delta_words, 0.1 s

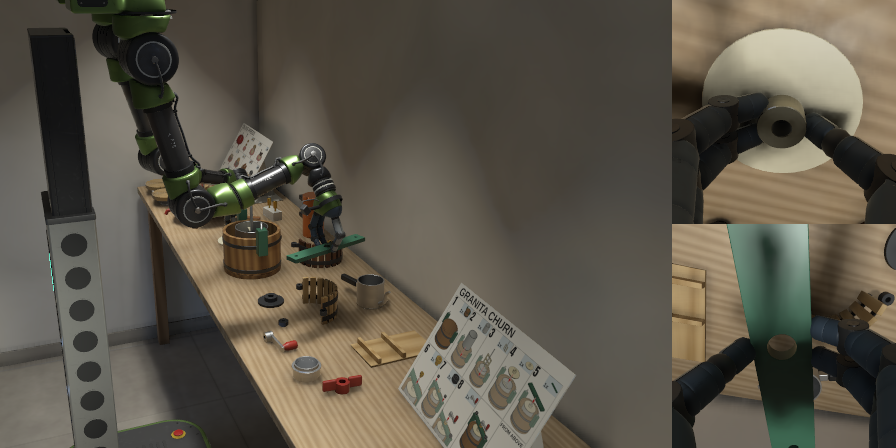R -12 707 1778, 0 100 0, -66 0 75, 34, tips 0 -27 145, 12 24 146, -12 24 146. L -363 925 2400, 0 100 0, -55 0 84, 22, tips 0 20 144, 12 -18 146, -12 -20 146. Base. Camera 1753, 1 34 94, 100 -2 0

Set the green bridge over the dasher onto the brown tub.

R up 1 close 15t500519494i500482494m500483495 L right 0 close 15t500485495i500512496m500513496 B500500500
